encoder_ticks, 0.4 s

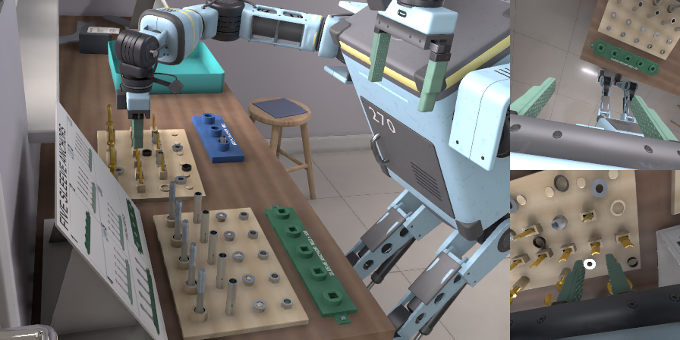R joints 126 36 -98 76 -85 87 49, 617 -261 113, 0 -1 -100, 18 98 -1, 32. L joints 25 137 40 108 143 -96 41, 368 278 419, 0 0 -100, 0 -100 0, 110. Torso joints 346. Base. Camera 907 907 689, -40 -79 -47, -91 41 9
3484,2463,934,2908,1076,3035,2608,32,2328,3610,2500,3273,3680,956,2516,110,346,0,0,2048

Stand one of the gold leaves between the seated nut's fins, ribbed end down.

3455,2471,931,2921,1058,2998,2616,32,2328,3610,2500,3273,3680,956,2516,110,346,0,0,2048
